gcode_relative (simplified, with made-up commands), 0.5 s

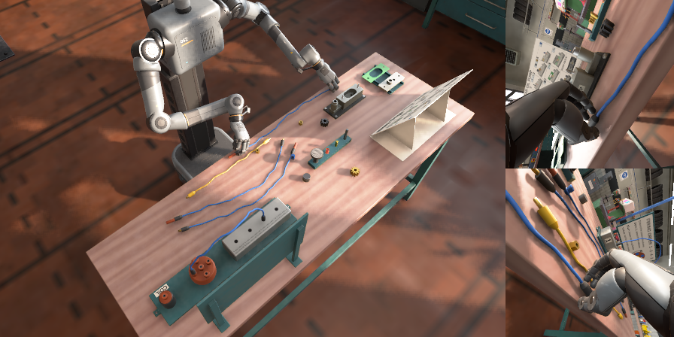R 473 -89 878, 8 -48 -88, 98 -10 15, 28, tips 17 19 124, 25 64 124, 6 62 124, -13 40 66. L 481 532 878, 20 43 -88, -97 18 -13, 22, tips 13 -23 124, 25 -64 124, 6 -61 125, -13 -41 66. Base. Camera 1327 -673 2282, -44 34 -83, 65 76 -3

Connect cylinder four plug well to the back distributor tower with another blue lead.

T1 G91 G1 X-0.1 Y0.1 Z-0.3 A0.0 B0.0 C0.0 S21.7
T1 M100 (index) -0.6 -6.9 0.1
T1 M100 (middle) 0.0 -1.2 0.2
T2 G91 G1 X0.3 Y-0.3 Z-0.6 A0.0 B0.0 C0.0 S0.0
T2 M100 (thumb) 0.0 -4.5 -0.7
T2 M100 (index) -0.5 6.2 0.2
T2 M100 (middle) 0.0 2.4 -0.2
